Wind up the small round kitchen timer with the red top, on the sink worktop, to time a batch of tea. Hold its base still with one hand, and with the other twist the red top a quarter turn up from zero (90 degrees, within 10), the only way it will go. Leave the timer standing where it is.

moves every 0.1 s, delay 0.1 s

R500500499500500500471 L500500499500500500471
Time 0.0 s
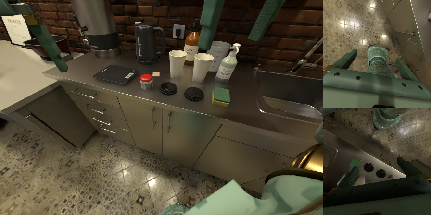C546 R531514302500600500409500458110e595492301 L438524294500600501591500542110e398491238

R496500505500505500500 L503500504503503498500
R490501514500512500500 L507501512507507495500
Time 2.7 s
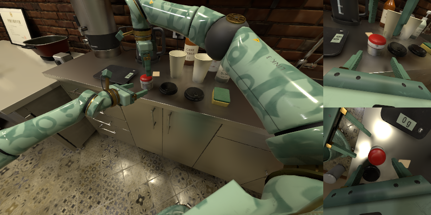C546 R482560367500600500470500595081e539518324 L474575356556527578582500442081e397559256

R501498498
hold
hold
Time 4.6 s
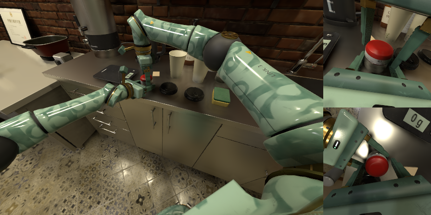C546 R481573367500600500470500595063e540526326 L483579371555527579582501442061e412553269

R500500498500500500490 L499499499500499499490
R500499498500504500490 L499498499500499499490
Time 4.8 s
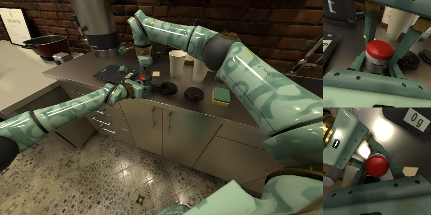C546 R481573367499600500470500595061e541526326 L483579371555528579582501442061e412553268

R501499499500512500490 L499498500500500500490
R501499499500521500500
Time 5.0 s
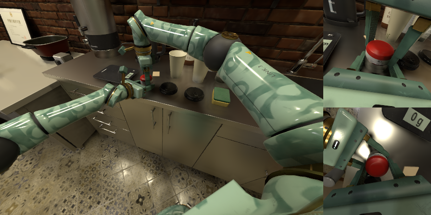C546 R481573367500600500474500597061e541526326 L483579371555527579582501443061e412554268

R501500499500530500500
R500500499500536500500
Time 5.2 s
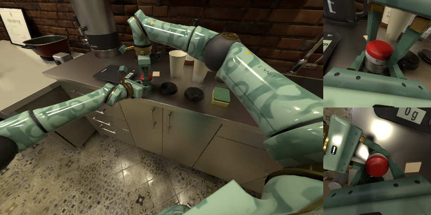C546 R481573367499600500490500600061e541526326 L483579371556528578581501442061e412552269

R500499499500539500500
R501499499500539500500 L499498500500499499500
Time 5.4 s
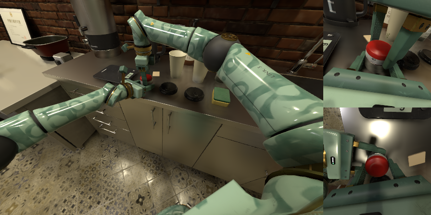C546 R481573367499600500517500599061e541527327 L483579371555528578581501442061e412552269

R501500499500539500500
R501500499500538500500
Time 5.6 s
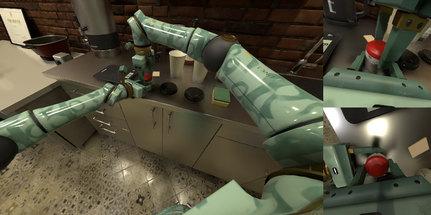C546 R481573367500600500543500590061e541527327 L483579371555528579582501442061e412552269

R501500499500538500500
R501500499500537500500
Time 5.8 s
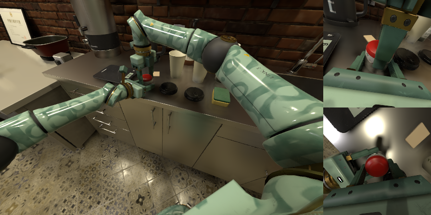C546 R481573367500600500566500575061e540528327 L483579371555528579582501442061e412552269

R501500499500535500500e499507501
R501500499500530500500
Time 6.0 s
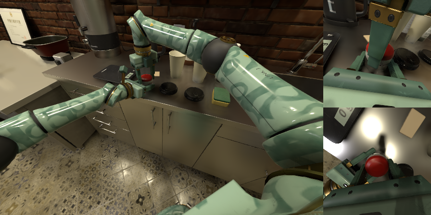C546 R481573367500600500583500556061e540529327 L483579371555528578582501442061e412552269

R501500499500524500500
R501500499500516500500
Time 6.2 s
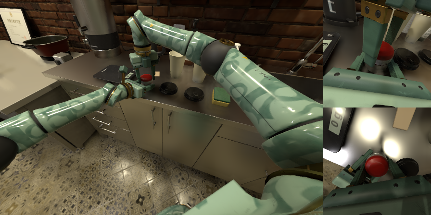C546 R481573367500600500593500538061e540530327 L483579371555528578582501442061e412553268

hold
hold
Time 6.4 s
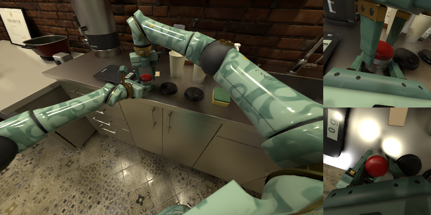C546 R481573367500600500596500529061e540530327 L483579371555528578582501442061e412553269

hold
R501500499500500501520 L499498500500499500520
hold
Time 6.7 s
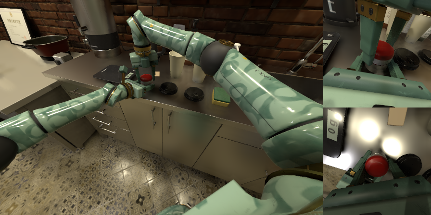C546 R481573367500600500596500528061e540530327 L483579371555528578582501442061e412553269

R501500499500500500500
R500499500
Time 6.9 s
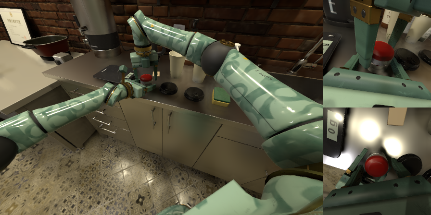C546 R481573367500600500596500528081e540531327 L482578371555528579582501443081e412553269

R500492500 L496498494
R500480499 L490494484
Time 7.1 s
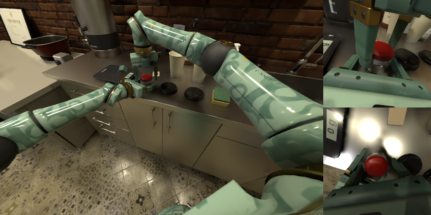C546 R481573367500600500596500528081e540531327 L482578371555528579582501443081e412553268

R500465499 L481488472
R500454499 L476482464
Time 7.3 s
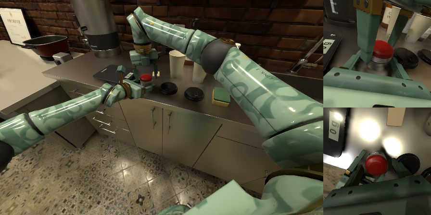C546 R481570367500600500596500528081e539528326 L480578368555528579582501443081e409554266

R500452499 L475481463
R500457499 L478481466
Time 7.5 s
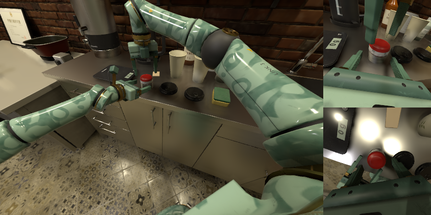C546 R481561367500600500596500528081e538522325 L475574361554528579582501443081e401555261

R500469500 L485485476
R501485500 L493493488
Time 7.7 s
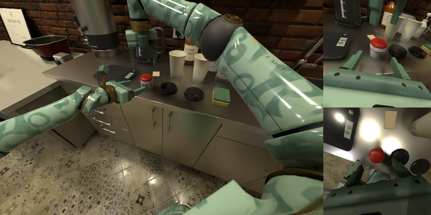C546 R481551367500600500596500528081e535516323 L471570354554528579582501443081e394554255

R501496500
hold
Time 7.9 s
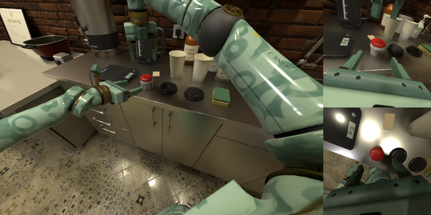C546 R481548367500600500596500528081e533514321 L469569352555528579582501443081e392553253

hold
hold
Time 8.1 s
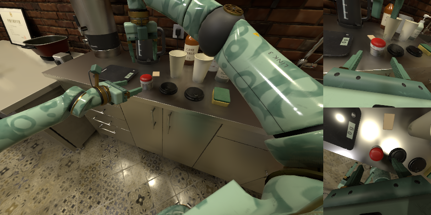C546 R481548367500600500596500528081e533514321 L469569351555528579582501443081e391552253

hold
R500500499 L500498499
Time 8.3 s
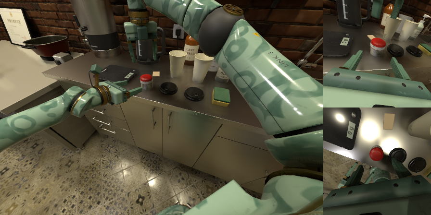C546 R481548367500600500596500528081e533514321 L469569351555528579582501443081e391552253

hold
hold
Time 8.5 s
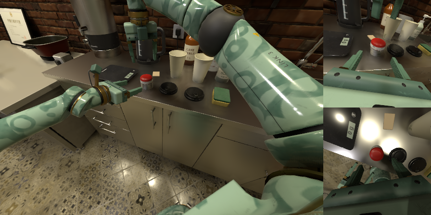C546 R481548367500600500596500529081e533514321 L469569351555528579582501443081e391552253

hold
hold
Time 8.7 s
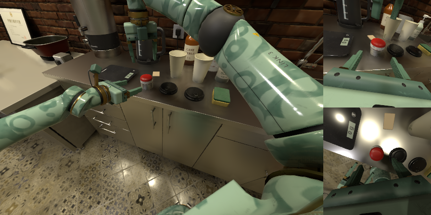C546 R481548367500600500596500529081e533514321 L469568351555528579582501443081e391552253

hold
hold
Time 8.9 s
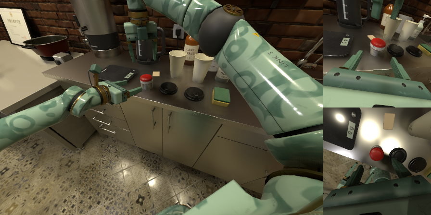C546 R481548367500600500596500528081e533514321 L469568351555528579582501443081e391552253

hold
hold
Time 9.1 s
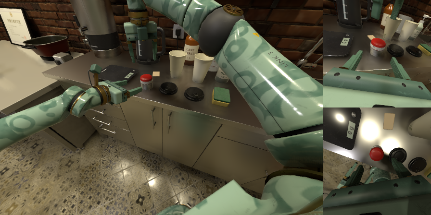C546 R481548367500600500596500528081e533514321 L469568351555528579582501443081e391552253

hold
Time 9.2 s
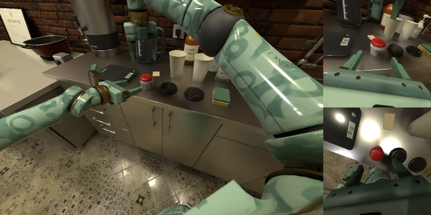C546 R481548367500600500596500528081e533514321 L469568351555528579582501443081e391552253

hold
hold
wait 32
done
